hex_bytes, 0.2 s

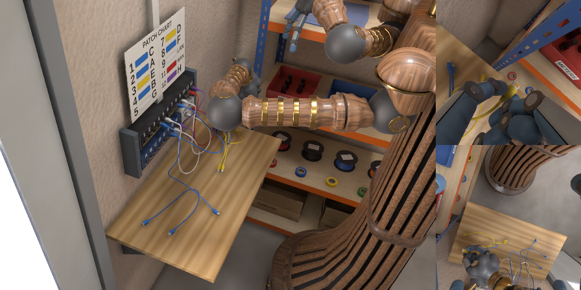R 383 662 1341, 14 97 -20, -71 -5 -70, 195, tips 0 -118 175, 118 0 175, 0 125 171, -125 0 171. L 180 991 1463, 17 80 58, 38 -59 71, 0, tips 0 -21 146, 16 1 181, 0 24 105, -12 -1 181. Base. Camera 1254, 3 66 75, 100 -5 0

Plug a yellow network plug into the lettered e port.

8018058008008008000008008008008008008008008008008008008008358B96B77D883A7DDFFF800800800800800800800800800800800800800800800
